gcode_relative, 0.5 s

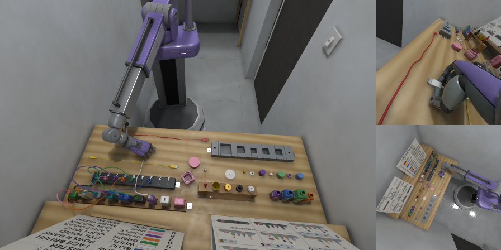R 653 -125 -5, -19 7 -98, 34 94 0, 1, tips 19 33 103, 19 61 104, 6 36 84, -8 31 76, -18 32 68. Base. Camera 1110 69 891, -55 3 -83, 9 100 -2

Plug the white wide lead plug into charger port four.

G91 G1 X0.0 Y0.0 Z0.0 A0.0 B0.0 C0.0 S0.3
M100 (thumb) -0.5 1.9 -0.6
M100 (index) 0.0 -1.4 -0.6
M100 (middle) 0.1 -1.6 -6.1
M100 (ring) 0.3 -1.5 -5.2
M100 (little) 0.6 -1.4 -6.2
